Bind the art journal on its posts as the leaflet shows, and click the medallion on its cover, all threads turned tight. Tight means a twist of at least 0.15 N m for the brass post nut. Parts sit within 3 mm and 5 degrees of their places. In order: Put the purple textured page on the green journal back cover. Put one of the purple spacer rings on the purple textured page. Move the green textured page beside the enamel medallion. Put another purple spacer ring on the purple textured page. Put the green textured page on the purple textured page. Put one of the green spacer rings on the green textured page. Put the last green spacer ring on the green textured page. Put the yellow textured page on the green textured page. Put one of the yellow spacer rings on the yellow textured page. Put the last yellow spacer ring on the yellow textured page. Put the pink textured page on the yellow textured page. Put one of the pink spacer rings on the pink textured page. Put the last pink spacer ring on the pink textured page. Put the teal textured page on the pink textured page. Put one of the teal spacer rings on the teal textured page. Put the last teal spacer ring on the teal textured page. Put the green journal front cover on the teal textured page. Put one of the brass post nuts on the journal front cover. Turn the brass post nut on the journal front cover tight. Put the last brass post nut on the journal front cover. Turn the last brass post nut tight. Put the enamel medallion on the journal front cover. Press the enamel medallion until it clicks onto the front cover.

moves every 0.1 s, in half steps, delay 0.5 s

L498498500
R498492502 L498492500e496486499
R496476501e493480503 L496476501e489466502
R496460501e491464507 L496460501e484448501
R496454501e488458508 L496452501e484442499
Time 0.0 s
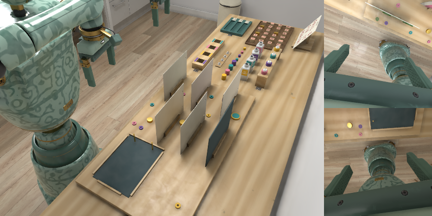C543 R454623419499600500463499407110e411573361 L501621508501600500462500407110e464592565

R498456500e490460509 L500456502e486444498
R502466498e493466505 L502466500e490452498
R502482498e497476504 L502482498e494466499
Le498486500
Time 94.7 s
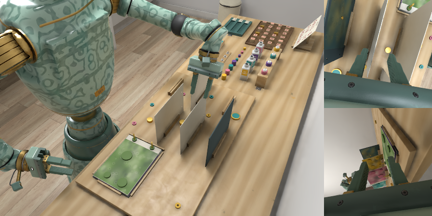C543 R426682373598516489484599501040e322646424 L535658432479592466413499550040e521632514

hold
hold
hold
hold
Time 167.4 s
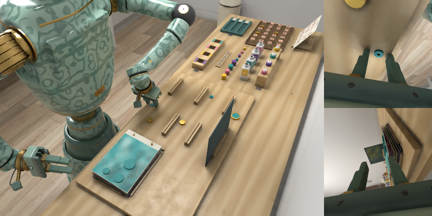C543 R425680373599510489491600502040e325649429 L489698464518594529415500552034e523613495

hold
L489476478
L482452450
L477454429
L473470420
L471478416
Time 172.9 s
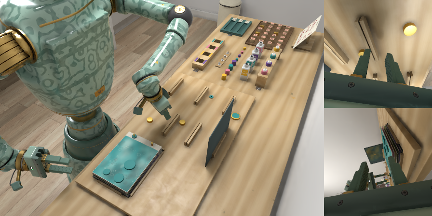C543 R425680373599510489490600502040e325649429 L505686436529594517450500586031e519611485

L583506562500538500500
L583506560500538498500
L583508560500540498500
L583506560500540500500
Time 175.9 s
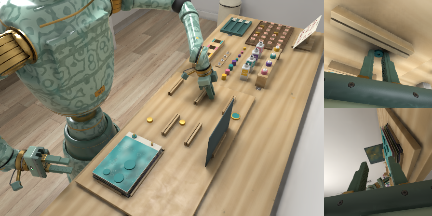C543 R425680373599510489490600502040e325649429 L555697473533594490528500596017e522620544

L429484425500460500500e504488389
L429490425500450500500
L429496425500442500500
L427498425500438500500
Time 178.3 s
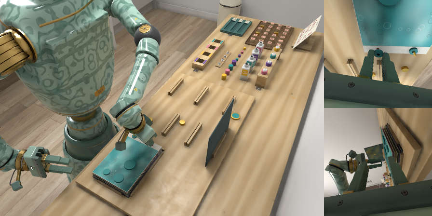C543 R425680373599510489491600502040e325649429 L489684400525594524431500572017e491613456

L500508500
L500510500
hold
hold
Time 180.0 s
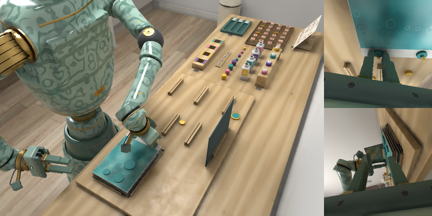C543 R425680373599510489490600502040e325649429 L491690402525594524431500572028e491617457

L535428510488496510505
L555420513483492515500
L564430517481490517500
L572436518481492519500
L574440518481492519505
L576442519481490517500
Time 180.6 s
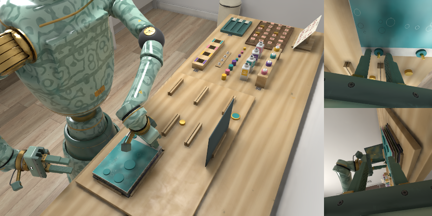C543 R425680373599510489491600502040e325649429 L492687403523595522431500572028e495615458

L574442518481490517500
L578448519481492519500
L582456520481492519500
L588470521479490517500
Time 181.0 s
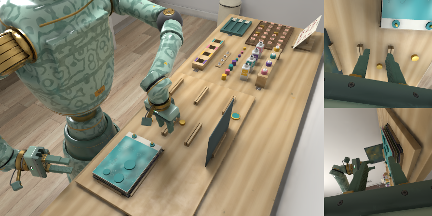C543 R426680373599510489491600502040e325649429 L508669407508599507426501567038e513606476

L589480523479490515503
L591488523479490515500
L592496521477492514500
L588512521477492514500
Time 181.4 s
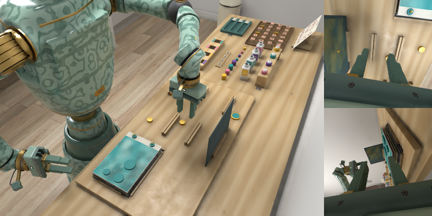C543 R425680373599510489491600502040e325649429 L523658410496600494422501562038e519604486

L578522519482492513500
L547516512489494506500
hold
hold
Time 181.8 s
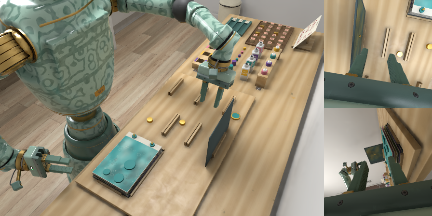C543 R426680373599510489490600502040e325649429 L543653415485596478418500557041e523606494

L498500500
R502494500496500497500 L500504498
R517464505479490490500 L499516496
R533430511460480485500 L495526491
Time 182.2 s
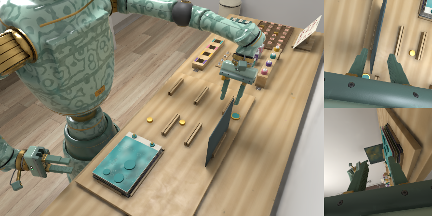C543 R426680373599510489490600502040e325649429 L559656420477590464415499552041e522610493

R538418514452476482500 L494532487
R538416514451474480500 L496532487
R538416514451474480500 L497522493
R538418514453474480500 L498510498500500500460
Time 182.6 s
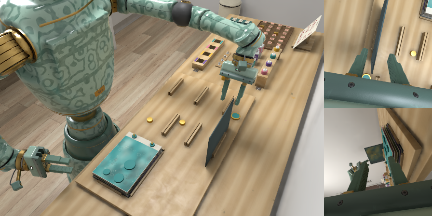C543 R426678373599508489492600498040e326650429 L559657419478590464415500552041e522611493

R536418514453474480500 L500504500
R536420514451476480500
R536420514450476482500
R536420514452476482500
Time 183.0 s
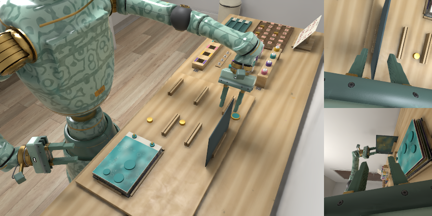C543 R435660376599493508510592463040e330656422 L558664417478591464415500552041e520613489

R534422514453474480500
R534424514451474480500 L500496502
R534424514452476482500 L500482502
R534422516453476480500 L500464502
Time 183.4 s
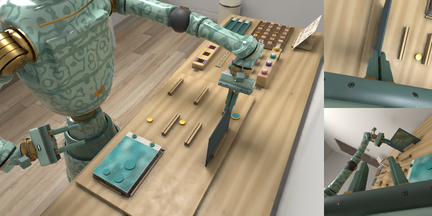C543 R442644380595486528529573438040e334660411 L558665417478590464415500552002e520614489

R534424514453476480500 L498444500500500500500
R531430511454478482500 L494436501498500502500e510466512
R517456507471486489500 L470450507487500508500e526490561
L444472519475500514500
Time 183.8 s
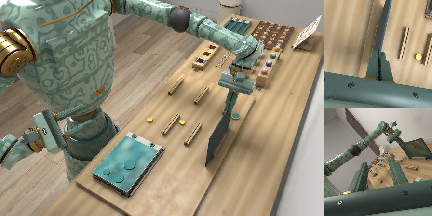C543 R450627383585488551551540424040e344661388 L558665417478591464415500552002e520614489

L427482526468500521500
L413478526464502524500
L402472526459502528500
L398468528457500529500
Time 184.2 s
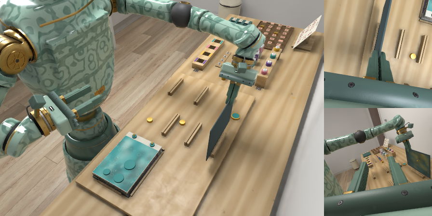C543 R457611386573498569569504427040e359653365 L557654417478590463415500552002e521608491

L396466527457500529500
L397462523457502527500e472552581
L397460519457502527500e468550570
L398460517459500528500
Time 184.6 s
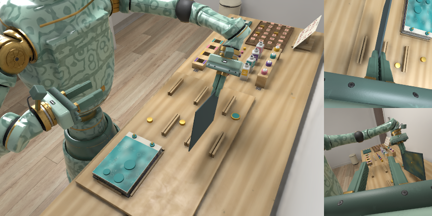C543 R458609387571500570570500429040e361651363 L542649421467577445415501552002e526616515

L398458516459500528500
L398456514457500525500
L411460514462500522500
L448476508477500514500
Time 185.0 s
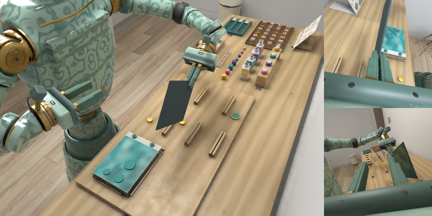C543 R458609387571500570570500429040e361651363 L517640427453543423415500552002e520631539

L484490501
L498498500
hold
R506500503500494500500
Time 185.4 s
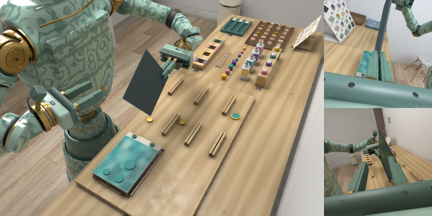C543 R458609387571500570570500429040e361651363 L497633429448512415415500552002e513641546

R527504511500472500500
R545506520500458500488
R547506534500468500500
R537502547500486500500
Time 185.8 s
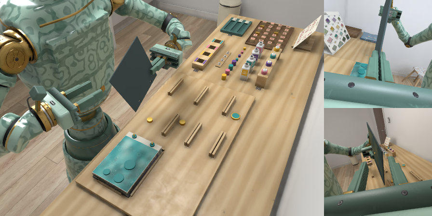C543 R458609387571500570570500429040e361651363 L491630430448500415415500552002e509645547

R518498537
R507498517500500500472
hold
hold
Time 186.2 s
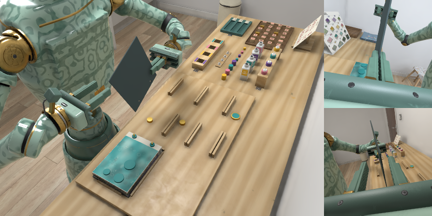C543 R465610390555500583583500445028e376649356 L491630430448501415415500552002e509646547

hold
L498498500500500500538
hold
L500500500
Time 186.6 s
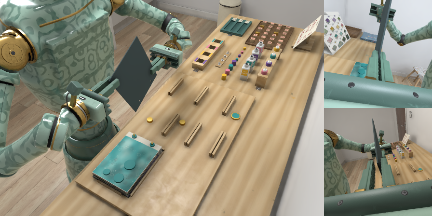C543 R469610396552500585585500448002e380650356 L491630431448501415415500552002e509646548

hold
R496504499504504501500 L503500507502500498500
R482530489521514510500 L516506527509500493500
R467556478537524518500 L520514540518500487500
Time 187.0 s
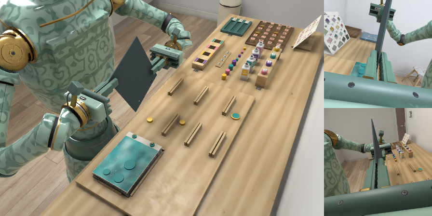C543 R469610396552500585585500448002e379650356 L491630430447501415415500553023e509645547

R462566473545530522500 L503522521532500479500
R462568473547530522500 L487530492543500473500
R462570469547528522500 L484534477547500471500
R462570469545530522500 L484536473549500472500
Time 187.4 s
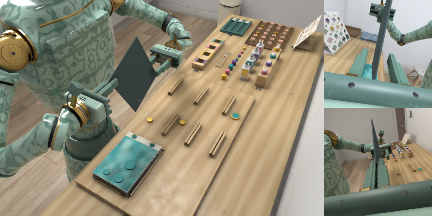C543 R468612395555498584584503446002e374652359 L492630432447503415415500553040e510643550

R462570471545530522500 L483536469548500469500
R460570471545528524500 L484538463548500469500
R461572469545528524500 L485542457548500469500
R463574467545530522500e464500593 L483542455548500469500
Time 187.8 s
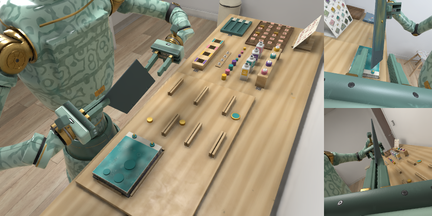C543 R461625390571484569569533436002e357659373 L492635435450528418415500552040e515633550

R462574469545530522500e473498589 L482542452548500469500
R462574471545530522500 L482542448548498469500
R468580472545530524500 L483542446547498471500
R476584476545530524500 L482542448547500471500
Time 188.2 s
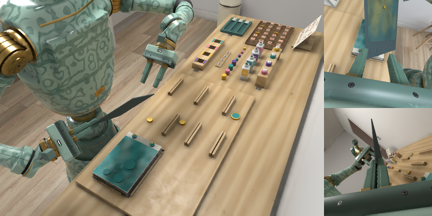C543 R452642382589479541543569442002e338660397 L488645426462569439415500553040e526618525

R487588482545530522500 L484540449548500469500
R494584487541526519500 L484538449546500469500
R497548493524514512500 L482536448545500471500
R498514498 L482532452541502474500
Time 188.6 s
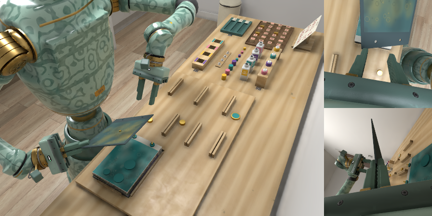C543 R444660374598487512517591463002e332658414 L485655415481593469415500552040e523605494

R500500502500500500500 L487518471523502486500
L493506493507500495500
hold
L498500502
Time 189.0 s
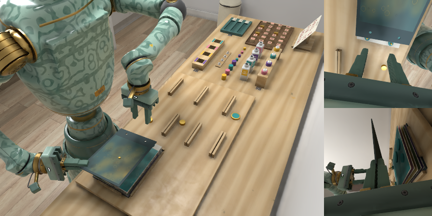C543 R441678370599502489497600492002e331657419 L482664403504600506414500552040e502598463

hold
hold
R500498500
L498498500
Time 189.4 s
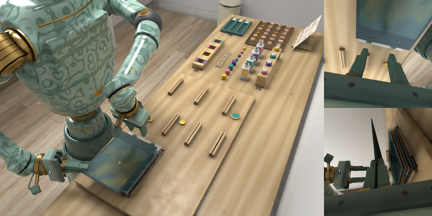C543 R441679370599503489496600493002e331657419 L480667398513597521415500552040e491600455

hold
hold
hold
R510500514 L500500502
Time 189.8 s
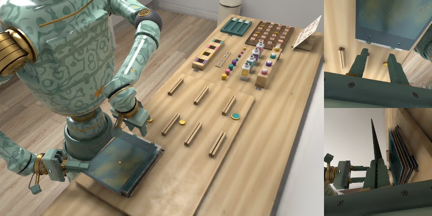C543 R441679370599503489496600493002e331657419 L480667398513597521415500552040e491600455

R518504527e503504507
R521506532
R517506529
R511506518
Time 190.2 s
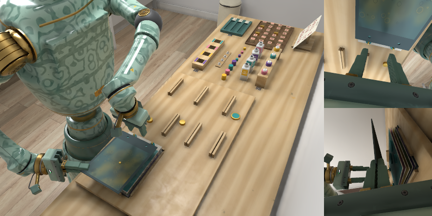C543 R441679370599503489496600493002e331657419 L480667398513597521415500552040e491600455

R503508507
R500510502
R500510500
R500510500
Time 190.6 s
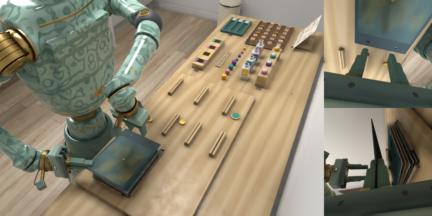C543 R444680375599503489496600493002e332658420 L480667398513597521415500552040e491600455

R500508500
R500504502
hold
hold
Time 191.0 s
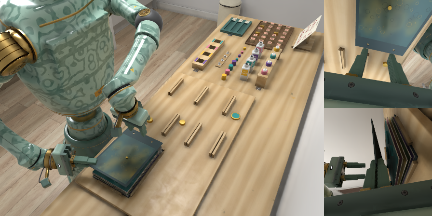C543 R446682377599503489496600493002e334660422 L480667398513597521415500552040e491600455

hold
L496534522502500498486
L493570541507500497472
L496582548507500495500
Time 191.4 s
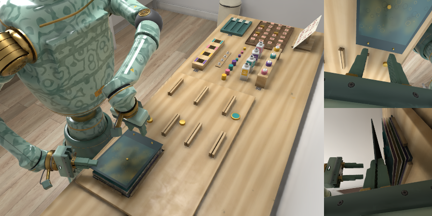C543 R446684377599503489496600493002e334660423 L480667398513597521415500552040e491600455

L495576544507500495500
R498502500502500500500 L495552528
R498504500504500503510 L498528510
R498504500
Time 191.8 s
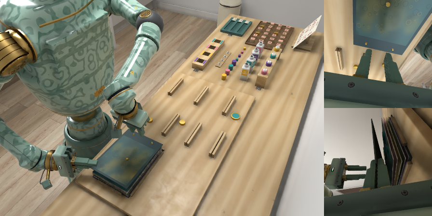C543 R446684377599503489496600493002e334660423 L479675402514596523415500552012e493604456

hold
hold
R498498498
R487498490
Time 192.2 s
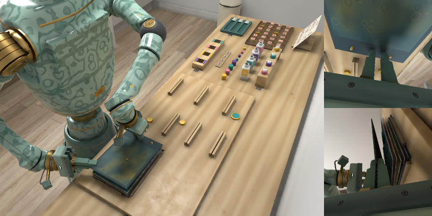C543 R446684377599504489495600494002e334660423 L478687408516595526415500552012e494610457

R476498484
R473500481
R469498479500500500508 L500500502
R460492483
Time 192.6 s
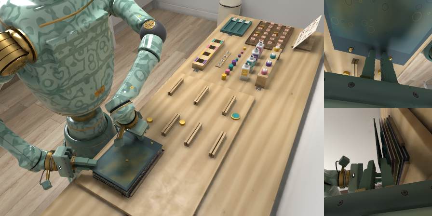C543 R445684377599504489495600495012e334660422 L478687408516595526415500552012e494611457

R451484492500500500520 L500498500
R437472502e481472543 L500484500
R434466509e490476563 L499470504500496500507
R458478509e497486544 L507462517492474501500
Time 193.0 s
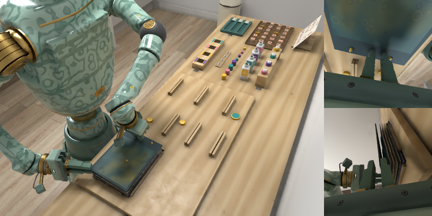C543 R440684372599505489495600495020e332658422 L478687408516595526415500552012e494611457

R487492504e501498516 L515466533486450502507
R500498500e502502502 L525492547482438501500
Re502502500 L529520558480432501506
L530530562477430502500
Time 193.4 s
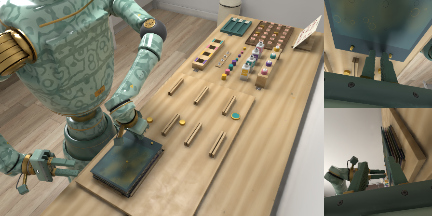C543 R426679372599505489494600495040e327652430 L478684408516595526414500551020e495608458

L531534560478430500507e558494577
L531536560480430501500
L529532556482436501500
L519518534488460502500
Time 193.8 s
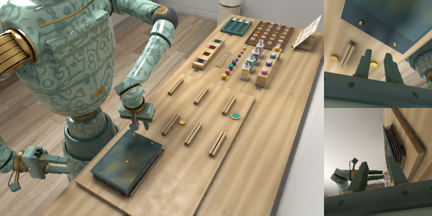C543 R425678372599505489495600495040e327651432 L482681416507598519401504516033e505603466

L506504511
hold
hold
hold
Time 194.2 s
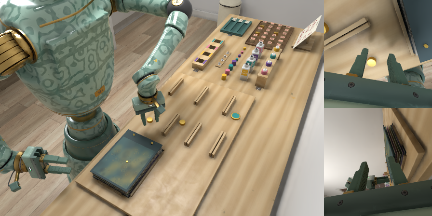C543 R425678372599505489495600495040e327651432 L489689430500600503407502463040e518602483

hold
L500500500
L502500500
hold
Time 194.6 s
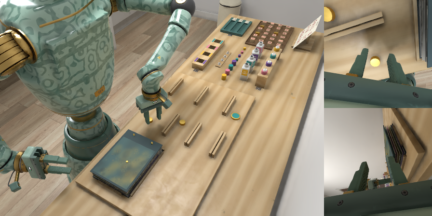C543 R425678372599505489495600495040e327651432 L491691432500600500412499452040e521602489

hold
hold
L488502522
L477510543500500498500
L480526535
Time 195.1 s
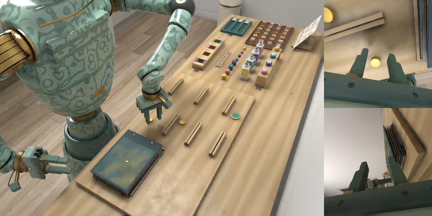C543 R425678372599505489495600495040e327651432 L491691432500600500412499452040e521602489

L489538518
L495532507
L498516502
hold
hold
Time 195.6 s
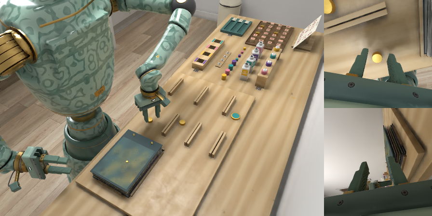C543 R425678372599505489495600495040e327651432 L489692437500600500412500452040e522602491

L500500500500500500479
hold
hold
hold
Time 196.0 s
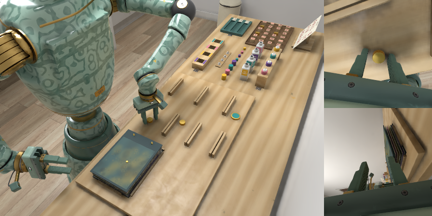C543 R425678372599505489495600495040e327651432 L487698439500600500412500452040e522607491

L500498500
L500498500500500500493
L500498500500500500504
hold
